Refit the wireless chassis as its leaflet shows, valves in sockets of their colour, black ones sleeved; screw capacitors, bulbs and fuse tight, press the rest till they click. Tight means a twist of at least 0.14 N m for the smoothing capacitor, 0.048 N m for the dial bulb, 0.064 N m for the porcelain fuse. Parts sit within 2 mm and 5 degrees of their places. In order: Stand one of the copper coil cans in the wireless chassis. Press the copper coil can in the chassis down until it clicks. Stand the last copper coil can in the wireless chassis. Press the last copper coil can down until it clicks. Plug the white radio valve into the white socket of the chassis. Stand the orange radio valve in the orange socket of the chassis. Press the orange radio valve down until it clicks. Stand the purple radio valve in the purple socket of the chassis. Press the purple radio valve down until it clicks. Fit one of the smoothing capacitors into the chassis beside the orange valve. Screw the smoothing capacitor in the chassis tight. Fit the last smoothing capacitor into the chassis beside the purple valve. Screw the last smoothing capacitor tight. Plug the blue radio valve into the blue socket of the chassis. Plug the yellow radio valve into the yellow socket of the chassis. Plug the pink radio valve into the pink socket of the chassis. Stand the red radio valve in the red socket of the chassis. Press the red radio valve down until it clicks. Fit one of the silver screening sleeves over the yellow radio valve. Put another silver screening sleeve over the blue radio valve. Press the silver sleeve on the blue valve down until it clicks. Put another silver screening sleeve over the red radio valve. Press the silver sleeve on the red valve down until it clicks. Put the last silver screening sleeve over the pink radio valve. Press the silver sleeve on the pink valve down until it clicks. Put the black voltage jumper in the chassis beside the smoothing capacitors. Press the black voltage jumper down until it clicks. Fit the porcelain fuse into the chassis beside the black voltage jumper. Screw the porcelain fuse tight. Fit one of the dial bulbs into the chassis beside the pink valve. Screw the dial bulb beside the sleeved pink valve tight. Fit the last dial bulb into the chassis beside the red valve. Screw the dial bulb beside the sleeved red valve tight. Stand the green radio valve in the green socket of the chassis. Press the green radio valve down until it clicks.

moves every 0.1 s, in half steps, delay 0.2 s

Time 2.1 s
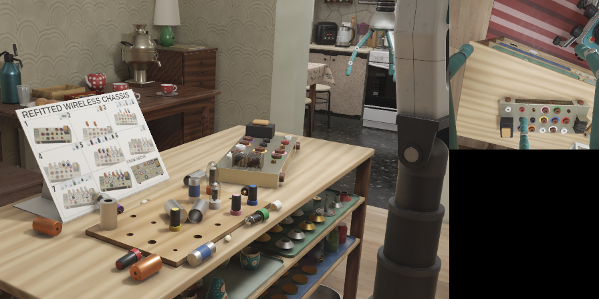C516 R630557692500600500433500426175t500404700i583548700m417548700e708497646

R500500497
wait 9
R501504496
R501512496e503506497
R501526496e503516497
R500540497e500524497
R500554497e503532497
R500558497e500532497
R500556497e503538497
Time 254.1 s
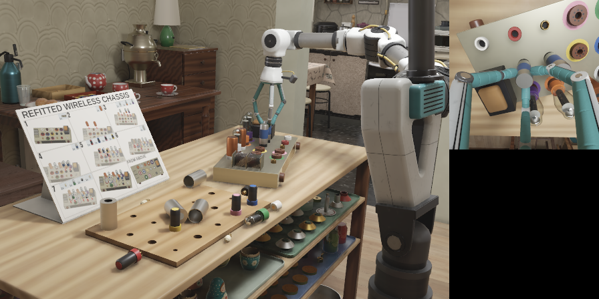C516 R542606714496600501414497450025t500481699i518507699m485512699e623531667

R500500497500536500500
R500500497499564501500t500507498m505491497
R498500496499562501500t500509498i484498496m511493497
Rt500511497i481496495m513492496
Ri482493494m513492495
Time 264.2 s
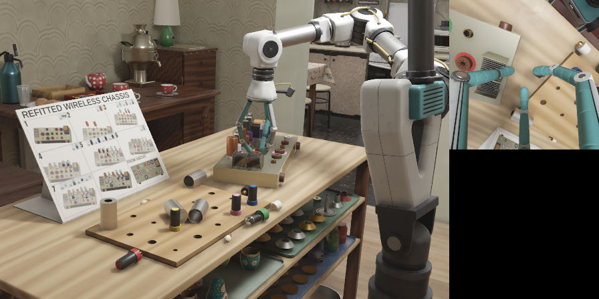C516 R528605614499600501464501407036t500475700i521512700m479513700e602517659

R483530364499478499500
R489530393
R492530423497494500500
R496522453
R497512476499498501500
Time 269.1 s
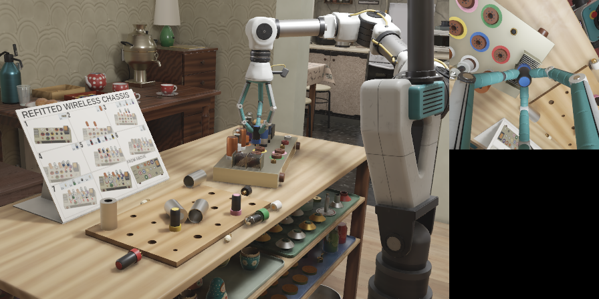C516 R528594647500600499479499402018t500485699i513508699m486508699e617521664

R507526590
R506542562
R503556532
R502556515
R500540503
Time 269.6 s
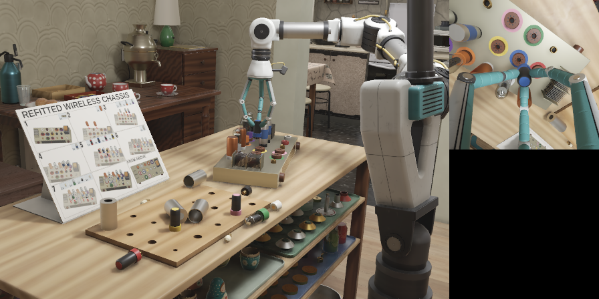C516 R530598669500600499479499402018t500485699i514508699m486508699e620525666

hold
R500508497
hold
hold
hold
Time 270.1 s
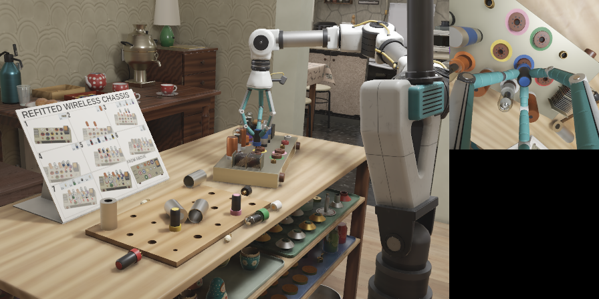C516 R531604670500600500479500402018t500485699i514508699m486508699e620528666

R501508499499500501500
R501514499496500502500
R503522500
R501524499t500515495i480488491m520488491
R501526499t500525490i468481483m532481484
R500524497t500530487i462477478m538477479
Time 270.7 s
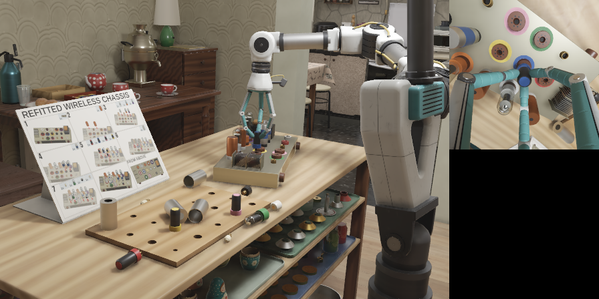C516 R531607670499600498479498402018t500485699i513508699m486508699e620529667

R501524499t500530487i462477479
R500524497i462477479
R500524497t500529488m538476479
R500528497
R500530497
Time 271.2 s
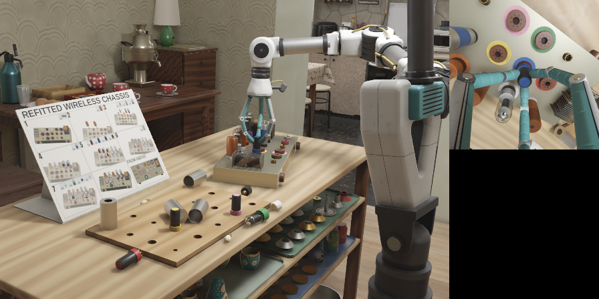C516 R531610670499600498479498402017t500486698i513508698m487508698e620531667

Rt500530487i462478480m538477480
hold
hold
R501516499
R501506499
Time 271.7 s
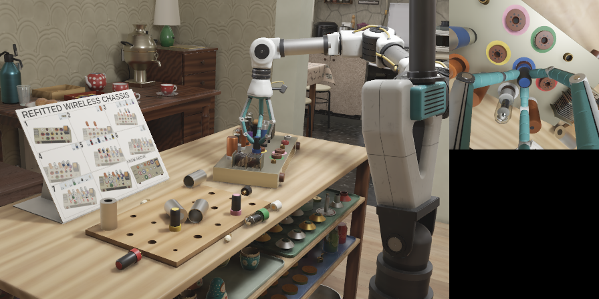C516 R531611670499600498479498402017t500486697i513508698m487508698e620532667

R501498499
R500492497500500500500
R501490496
hold
hold
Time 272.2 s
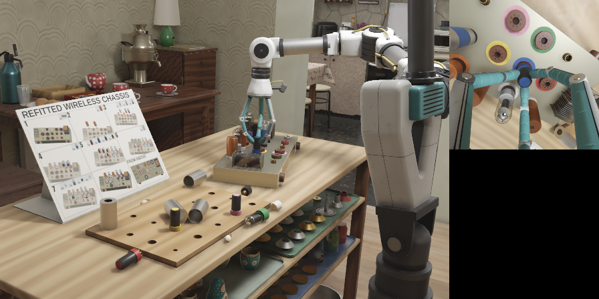C516 R531610670499600498479498402017t500486698i513508698m487508698e620531667

R500496497t500528488i464478480m537478480
R500500497t500521492i473484487m527484487
R500502497t500507498i490494497m509494497
Rt500499500i500500501m499500500
Rt500499500i501501500
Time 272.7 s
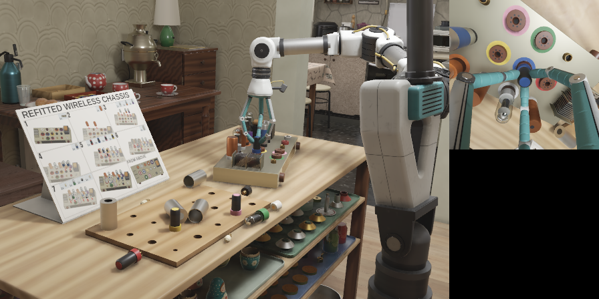C516 R531610670499600498479498402018t500486698i513508699m486509699e621531667

Rt500499500m499501500
Rt500498500i501501499m498501500
Rt500497500i502501500m497502500
Ri502501500
Ri503501500m498501500
Rt500498501i503501500m498500500
R501498496t500497501
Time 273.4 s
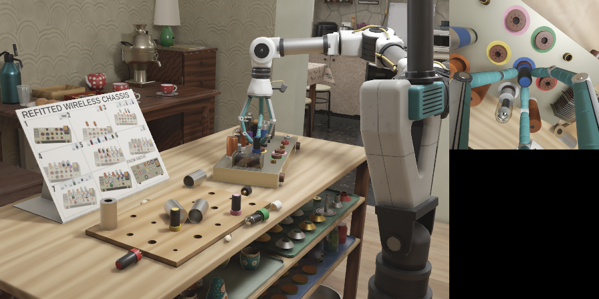C516 R531610670499600498479498402028t500481698i517511699m482512699e620531667

R501486496t500497501
R500472497i501500500m499500500e498482496
R500454497t500499500
R500444497
R501446496
